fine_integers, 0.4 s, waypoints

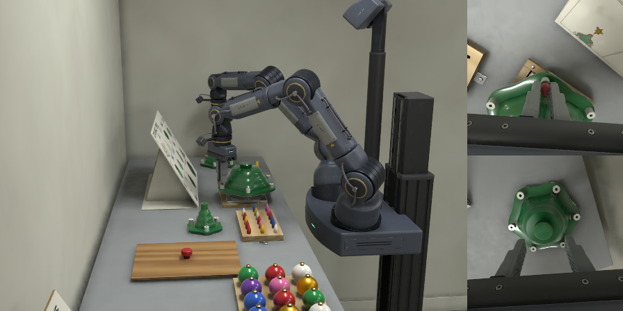R 459 -551 983, 0 0 -100, -34 -94 0, 54. L 480 -32 944, 0 0 -100, 50 -86 0, 12. Base. Camera 605 1850 1524, -8 -96 -26, -100 9 0
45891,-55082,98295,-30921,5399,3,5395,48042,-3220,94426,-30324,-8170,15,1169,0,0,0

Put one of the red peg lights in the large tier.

45909,-55099,98277,-30925,5400,3,5395,48065,-3251,94062,-30340,-8159,-4,717,0,0,1
